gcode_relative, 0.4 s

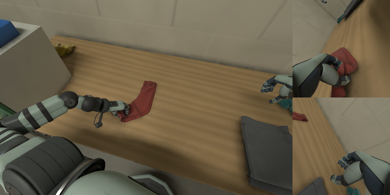R 575 -236 253, -1 0 -100, 90 43 -1, 36, tips 13 15 104, 18 63 106, 3 63 105, -11 64 102. L 378 294 16, 11 -9 -99, -75 64 -14, 26, tips 13 -20 105, 18 -58 106, 4 -58 106, -11 -55 102. Base. Head 26 54. Camera 118 32 653, 52 25 -81, 43 -90 0

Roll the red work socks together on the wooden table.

T1 G91 G1 X0.3 Y-0.1 Z-0.2 A0.0 B0.0 C0.0 S35.8
T2 G91 G1 X0.4 Y-0.1 Z-0.5 A0.0 B0.0 C0.0 S0.0
T2 M100 (thumb) 4.0 -34.6 -17.4
T2 M100 (index) -1.1 20.3 -9.0
T2 M100 (middle) -0.1 11.9 -4.6
T2 M100 (ring) 0.0 3.5 0.1
